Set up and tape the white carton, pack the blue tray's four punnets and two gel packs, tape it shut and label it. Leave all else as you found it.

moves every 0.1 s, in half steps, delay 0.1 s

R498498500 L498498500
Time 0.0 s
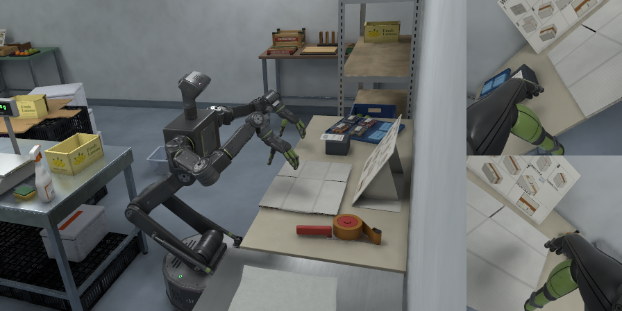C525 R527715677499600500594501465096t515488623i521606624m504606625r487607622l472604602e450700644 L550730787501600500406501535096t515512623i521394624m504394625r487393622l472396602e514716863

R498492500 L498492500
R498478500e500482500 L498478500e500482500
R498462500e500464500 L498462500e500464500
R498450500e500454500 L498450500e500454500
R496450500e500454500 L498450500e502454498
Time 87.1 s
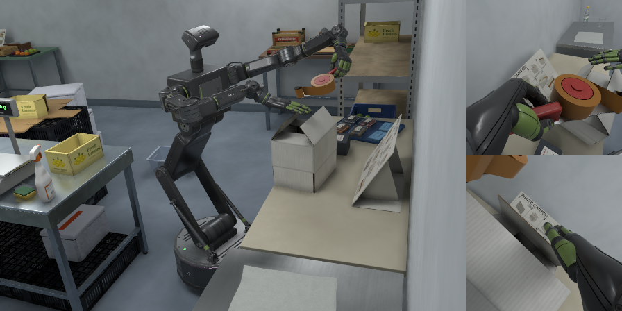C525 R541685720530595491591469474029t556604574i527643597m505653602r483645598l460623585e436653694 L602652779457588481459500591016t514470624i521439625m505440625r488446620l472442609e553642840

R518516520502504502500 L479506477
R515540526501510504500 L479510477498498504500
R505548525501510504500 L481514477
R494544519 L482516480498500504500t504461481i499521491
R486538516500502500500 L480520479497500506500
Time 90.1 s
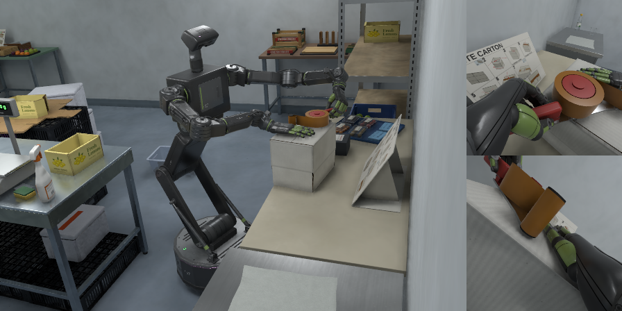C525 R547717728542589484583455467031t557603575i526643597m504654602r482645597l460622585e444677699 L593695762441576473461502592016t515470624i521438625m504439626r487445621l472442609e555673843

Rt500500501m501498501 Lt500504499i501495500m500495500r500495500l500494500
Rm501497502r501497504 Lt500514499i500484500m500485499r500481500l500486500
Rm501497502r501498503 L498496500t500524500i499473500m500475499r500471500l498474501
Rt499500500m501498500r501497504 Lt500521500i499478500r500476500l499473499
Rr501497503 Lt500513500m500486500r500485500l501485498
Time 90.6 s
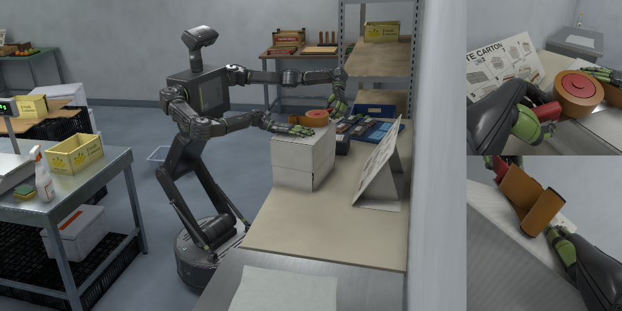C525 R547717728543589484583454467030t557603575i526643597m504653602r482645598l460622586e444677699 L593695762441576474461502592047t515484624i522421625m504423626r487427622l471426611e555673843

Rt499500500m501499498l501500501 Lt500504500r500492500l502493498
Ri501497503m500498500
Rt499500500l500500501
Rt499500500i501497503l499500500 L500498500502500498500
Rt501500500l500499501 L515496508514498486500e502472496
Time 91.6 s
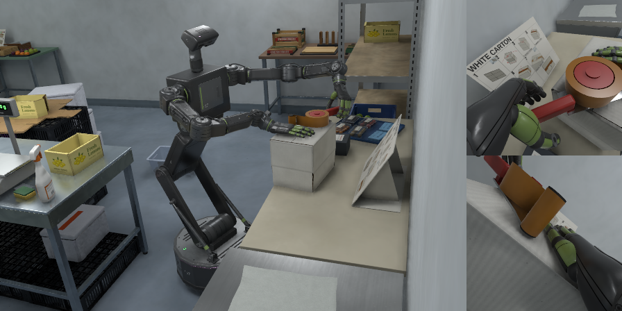C525 R547717728542589484583455467030t555604574i527644596m505654600r482645597l460623585e444676699 L600695766461592491457490590073t515497624i521409625m504409626r487409622l472408608e556664842

Rm500496505r501496505 L489520505525512491500
Ri501497503 L481530506527520495500
Rt501500501m500498503 L481532508527522497500
Rt502499501m500497504l500499500 L481530510527522497500
Ri501497503 L478530511527520497500
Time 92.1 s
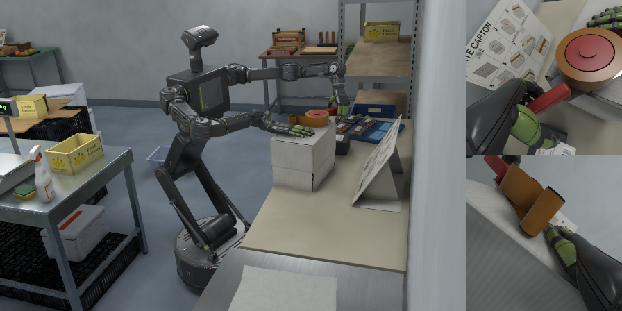C525 R547717728543589484583455467029t555604574i527644597m504653601r482645597l460623585e444677699 L598701769470594519467471590073t515497624i521409625m504409626r487409622l472408608e555662835

Rm500498503l501499499 L478530511527520497500
L485518506516512498500
Rl500500499
Rl500500501
Ri501497504r501497504
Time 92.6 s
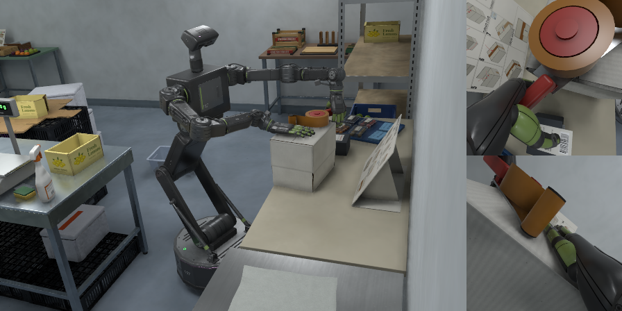C525 R547717728543589484583455467030t556604575i527643597m504654601r482645597l460622584e444677699 L595707771475589538478456587073t515497624i521409625m504409626r487409622l472408608e554662829

Rl500500501 L498500502
Rr501498503l500501500
Ri501497503r501496504 Li500514500m500513499r500514500l498502501
Ri502498502l500500501 Li501511502m499511502r499514501l497515504
Rr501497503 Li502517499m499517497r498517498l497516504
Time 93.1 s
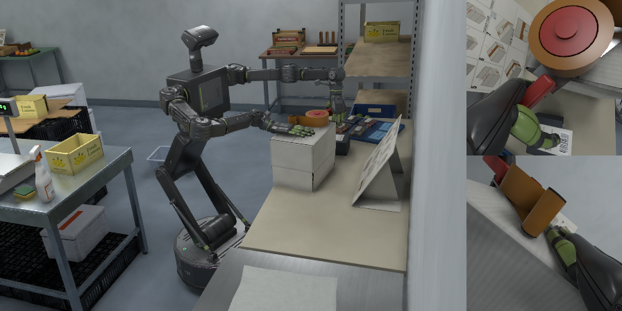C525 R547717728543589484583455467030t556604575i527644597m504654601r482645598l460624584e444677699 L595707772475589538478457587070t515497624i521412625m504412625r487412622l472408608e554662830

Ri501497503m500498502 Li501517497m500516495r499517497l498516503
Li500517497m501516495r501516496l501516501
Rr501497502 Li499516495m501515493r502515495l503515500
Rt501500500r501497502 Li498516494m501514493r502515493l505514499
Rr501497501 Li498515493m500514492r502514493l506514497
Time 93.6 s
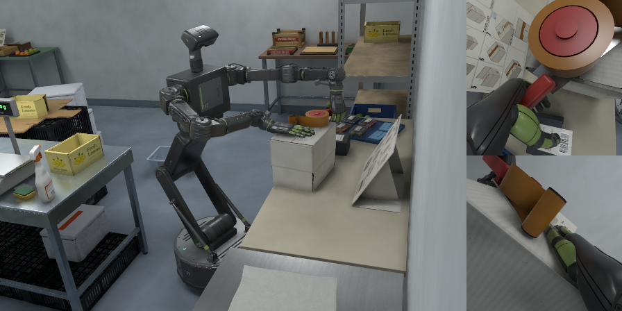C525 R547717728543589484583454467030t556604575i527643597m504654602r482645598l460623585e444677699 L595707772475589538478457587043t515497624i522439622m505438620r487440618l470434613e554662830

Rm500498503r500498500 Li498514492m500513491r502513492l506514496
Rr500499499 Li499514491m500512490r502512491l505513495
Rm500497503r501497501l500497503 Li499513490m500511489r501512490l505513494
Li499509492m500510489r501511489l505512493
Rr500498501l500498502 Lm501509488r501510489l504510494
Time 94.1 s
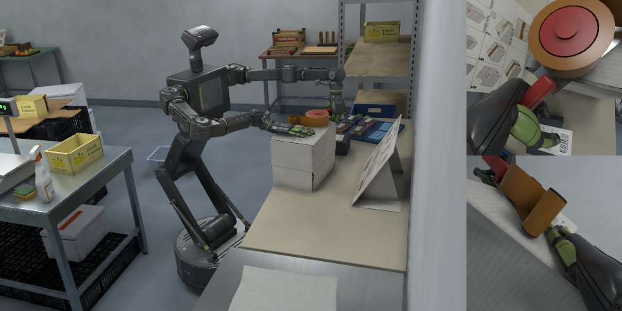C525 R547717728542589484583455467030t556604574i527644596m504654601r482645596l460623585e444676699 L595707772475589538478456587021t515497624i520463609m505459605r490461604l478456607e554662830

Rr500498502l500501498 Li500502498m500508488r501509488l504506495
Rt500500501m501497503 Lm500507487r501508488l503504496
Rm501496504l500500499 L498498502500502500500m500505489r501506488l503502496
Rt500499501r500498503 Lm500502491r501504490l502502497
R496518500t500499501l500500501 L498498500500500500500m500500493r501501492l502501497
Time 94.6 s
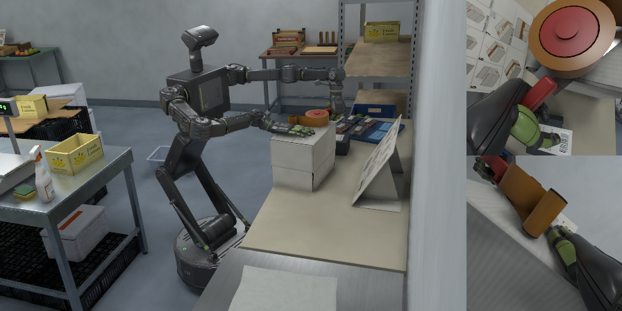C525 R547717728542589484583455467030t557604574i527644596m504654601r482644595l460623584e444676699 L595707772475589538478456587013t515497624i519467605m505471585r491475586l481467598e554662830

Rt500499501m501496505r500498504l500500501 L498498500m500499495r500500494l502501496
Rt500500501m500495505 Lm500498495r500499495l503501496
Rt499500500r500498504 Li498507490m500496497r499496498l500494501
Ri500497504m500496505r500497504 Li498506491m501498496r499499495l502500497
Rt500500501r500497504 Li498505492m501498495r499499494l503503494
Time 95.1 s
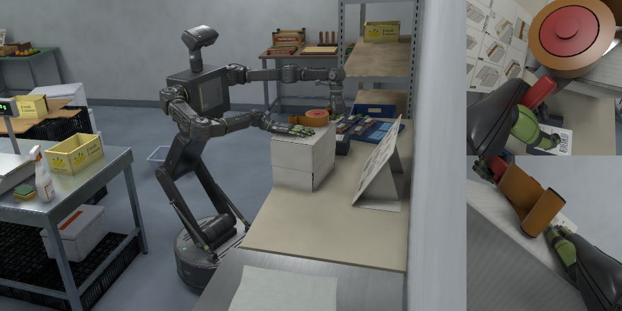C525 R547717728543589485583455467029t555604574i527643597m504653601r483645597l460623585e444676699 L595707772475589538478456587013t515497624i519468603m505470576r492474577l482469594e554662830

Rm500495506r500498503 Li500501495m501498494r500500492l504505492
Ri500497503m500495505 Li502497498r500500492l503503493
Rt501499500r500497503 Li503494502m500497496r500499493l503502494
Li502492507m499497496r500498495l503502494
Rr500498502 Li501493509r500496498l503501494
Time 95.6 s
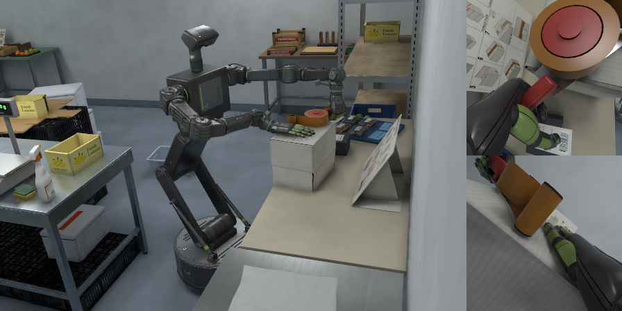C525 R547717728543589484583455467029t554604575i526643597m504653602r482645597l460623585e444677699 L595707772475589539479456587014t515497624i520468596m506468572r491473568l482472586e554662829

Rr500498503
Rt504499500 Li499505498r499496498l503501494
Ll503501494
Rr500498502 Ll503501493
Rt501499501r500497503 Li498505496m499498497r499498498l502501493
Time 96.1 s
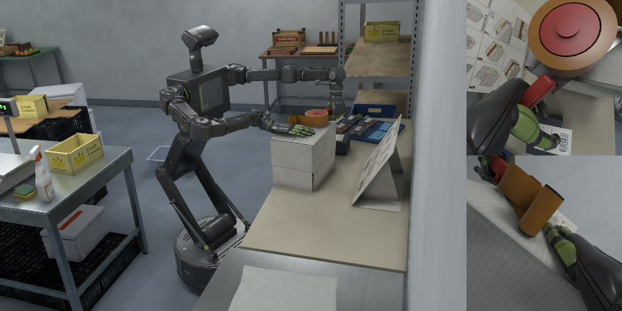C525 R547717728543589484583455467030t556604574i527643597m504653602r482646597l460623585e444676699 L595707772475589539479456587016t515497624i520466602m505466571r491470568l483473579e554662829

Rt500500501r500498502 Lt496502500i497505491m500497496r499496499l501498498
Rr500497503 Lt497487500i498505492l502500495
Rm500495506 Lt499472500i498506490l502500494
Rt499500501 Lt502466499i499506490
Lt505464493
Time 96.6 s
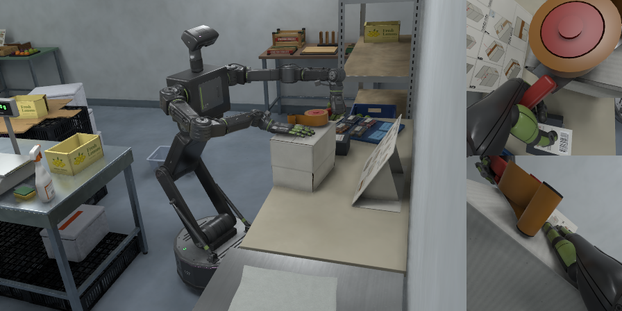C525 R547717728543589484583455467030t557604574i526643597m504654602r482645597l460623585e444677699 L595707772475589539478456587003t512486625i518469595m505466571r491470568l482472575e554662829

Rt499500501r501497504 Lt507462486i499503497m500498496l503500497
Rt500500501 Lt503462481
Rm501495505 Lt504464479
Lt505467477l502501497
Rt500500501i501497503m501495505r501496504 Lt509470476i499507497
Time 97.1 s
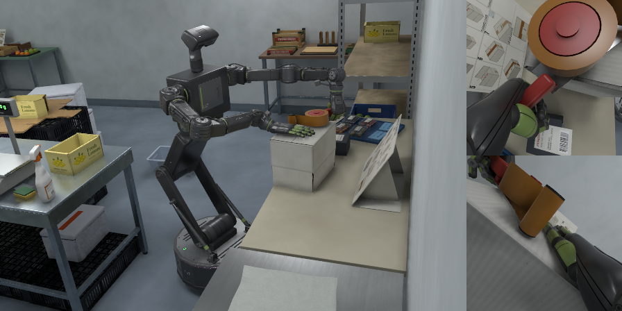C525 R547717728543589484583455467030t556604574i526643597m504654602r482645597l460623585e444676699 L595707772475589539479456587000t510457617i519465593m505465571r491469568l482472575e554662829

Lt509477481i499504498l503500498
Rt499500500r500497503 Lt506484489m500499496r499498498
Rt499500500
Rt498501500r501497503 L498492500
L498464500
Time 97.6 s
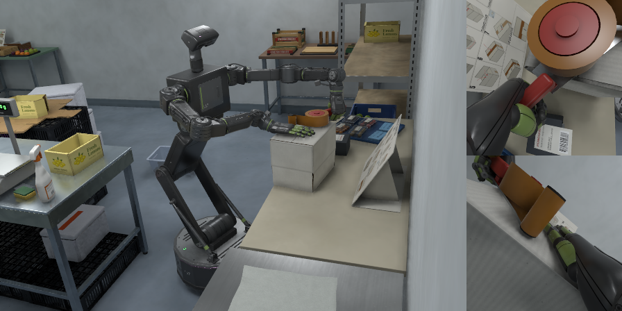C525 R547717728543589484583455467030t557603574i526643597m504653602r482645597l460623585e444677699 L595707772475589539479456587000t511447608i519466595m505465570r491469568l482472575e554662829

Rm501495506 L498432500
Rt498500501i501497504 L496424498
Rm501495506 L498432498
Rt500499501i501497504 L503436492491502491500
Rt502499500m501496505 L510432483485502478500e503470525
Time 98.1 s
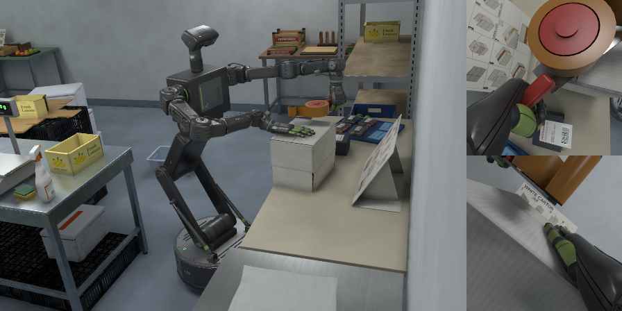C525 R547717728543589484583455467029t553605574i527644597m505654602r483645597l460623585e444677699 L595694772476589539478456587000t511447608i519466595m505465570r491469568l482472575e553655827

Ri501498503m500495505 L517412476475502457500e508468553
Ri500497504m500494506 L520392468463504439500e512472570
Ri500496504m500493507 L507396473463506439500e507484573
Ri500494506m500495505r500496504 L492406481466506446500e506488563
Rt502499500i500497502 L488422484470506450500e503496557
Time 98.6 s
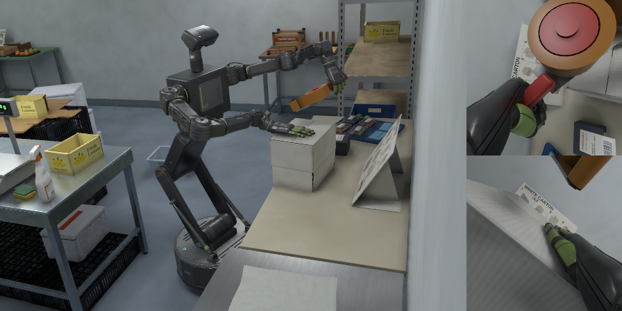C525 R547717728543589484583454468029t553605574i527643598m505653602r483645597l460623585e444676699 L601670764518597518469488594000t511447608i519466595m505465570r491469568l482472575e554648841

Ri500498501 L488422484470504452500e500496550
Rr500496504 L474414485467506440500
Rt502499501i500498500 L454400484461508423500
Rr499496504 L436408482461510423500
Ri500498500m500497504 L430426479468510434500
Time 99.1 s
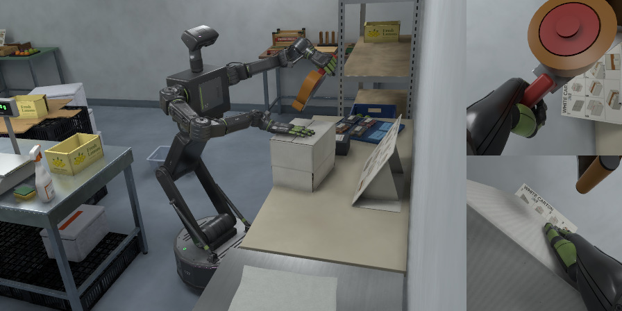C525 R547717728543589485583454468029t554604574i527643598m505653603r483644598l460623585e444677699 L597646759570570490481532593000t511447608i519466595m505465570r491469568l482472575e554647857

Rt503499500i500497502m500496504 L437448468484506452500
Rt504498500i500497502r500496505 L447462455498504469500
Rm500496504 L444474431510502481500
Ri500498502 L437480408518500484500e491458396
Rt502499501i499499501r500497504 L425486386524500485500e477448374
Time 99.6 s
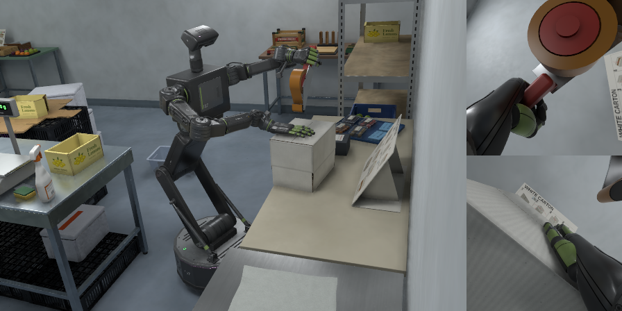C525 R547717728543589484583454468029t555604574i527642596m504653602r482645597l460623585e444677699 L581632748592533479504544590000t511447608i519466595m505465570r491469568l482471575e555648850

Rt504498500i499498503 L421490373528498485500e461450360
Rt502499500i499499502 L419500371530500486500e447462358
Ri499498504m500496505r500498503 L421508373530500486500e432470363
Rt504498501 L429520387528500487500e428482380
Rr500497504 L437532404524500487500e432496401
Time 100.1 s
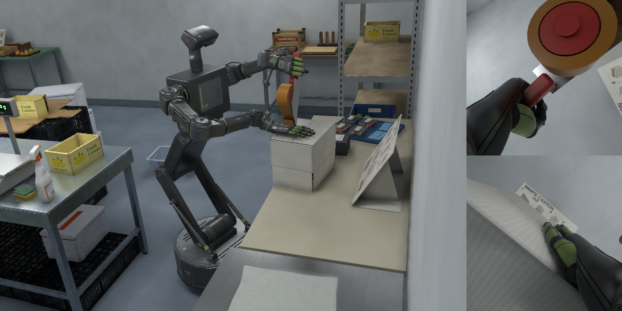C525 R547717728543589485583455468030t556604574i527643596m505654601r482646597l460623585e444676699 L561631715597522488508517598000t511447608i519466595m505465570r491469568l482471575e543636814

Ri499497504 L447554419524500487500e438512416
Rt501499501r500496504 L454576428524502489500e443528424
Ri499498503r500497503 L466588447517502490500e459540443
Rm500496504r500498502 L482590470511502493500e482558464
Rr500497502 L497584492506500499500e500564480
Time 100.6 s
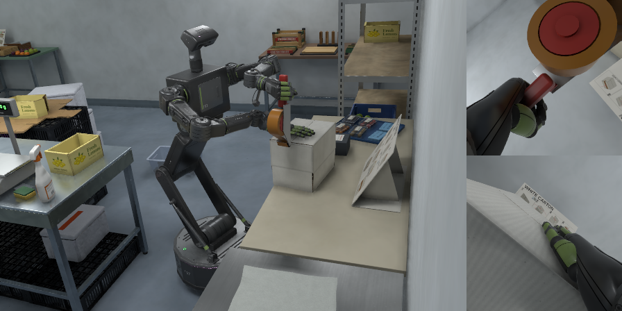C525 R547717728543589484583455468031t558603574i527643597m505654602r482645597l460623585e444676699 L547647692599511492509494599000t511447608i519466595m505465570r491469568l482471575e527640791

Rt500500501i499499502r500497503 L503574504
Rr500496503 L503548508
Rt498500500i500498502r500496504 L501520506
hold
Rt498500501i500497503r500498503
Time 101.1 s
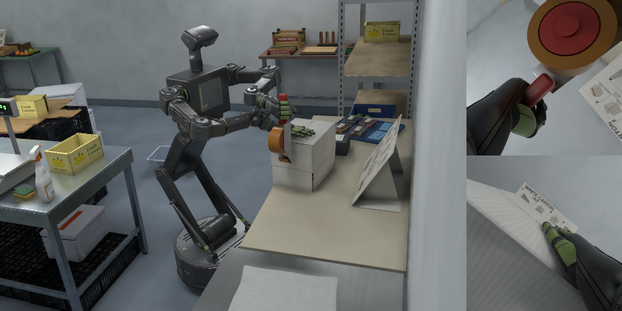C525 R547717728543589484583455468031t558603574i526644597m504654602r482645597l460623585e444676699 L547663691599510492509490599000t511447608i519466595m505465570r491469568l482471575e528651789

Rt499500501i500498502r500497503 L500496502501500504500
Rt498501501i500498501r500497504
Rt499500500i500499501r500496504 Lt502482495i500503501m500497497r500497498l501497499
Rr500496505
Ri501498500m500496505r500497504 Lt503481493i500503500
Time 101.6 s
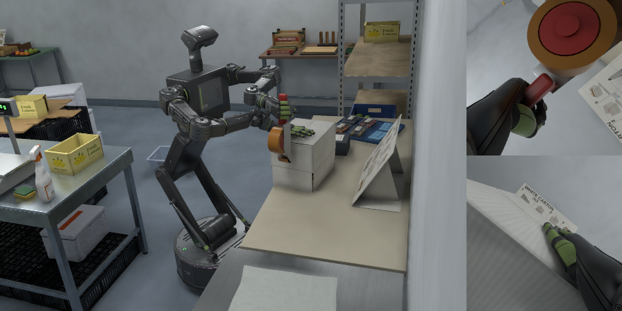C525 R547717728543589484583454468029t555604575i526643597m504653602r482645597l460623585e444676699 L547663691599510492509489599000t510447609i519466595m505464571r491469568l482471575e528651789

Rt499500500 Lt503485492i500505497m500499497l501499498
Ri500499499 Lt504484491i500504497
Rt501500501i500497501m499496504r499497503
Ri500498501
Rt499500501i500499501
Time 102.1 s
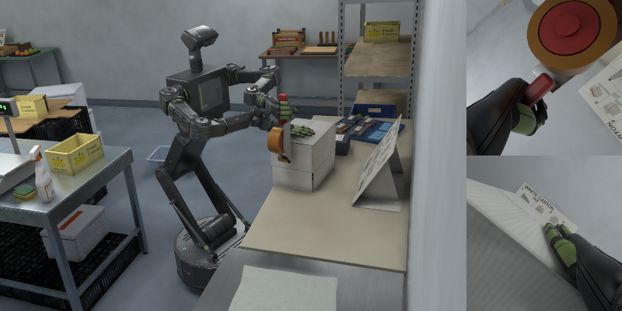C525 R547717728543589484583455468029t553605574i527643596m504654602r483645597l460623585e444676699 L547663691599510492509489599000t509447612i520464598m506463571r491468568l481469576e528651789

Rt500499500i500499501m500495505r500496504
Ri500499502
hold
Rt501500501m500495505r500496504
Rt502499501i499498503
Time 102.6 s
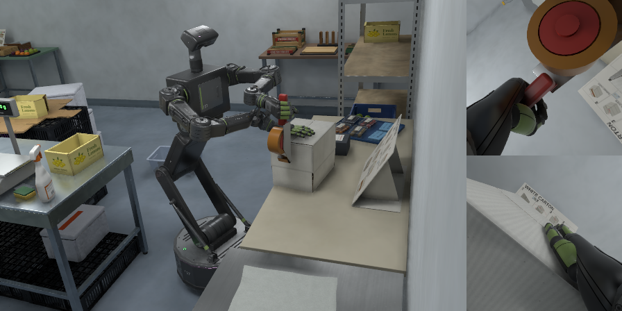C525 R547717728543589485583455468029t553604574i527643596m505654601r483645597l460623585e444676699 L547663691599510492509489599000t509447612i520464598m506463571r491468568l481469576e528651789

Rt499500501 L501496504
Rt499499500i500497504m500495506r500496505
Rt499500500i500498503m500494506 L503496504
Rt498501500m500495506
Rt500500501i499498503 L503496504
